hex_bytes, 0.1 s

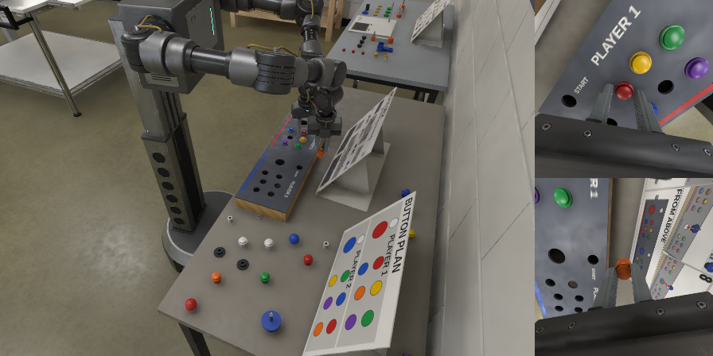R 185 755 910, 0 100 0, 100 0 -7, 21. L 145 830 1122, 0 100 0, -100 0 -10, 32. Base. Camera 907, -1 70 71, 100 1 0

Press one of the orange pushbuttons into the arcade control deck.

8347E17FE800800800FF37EE8097C9800800800A23800800800
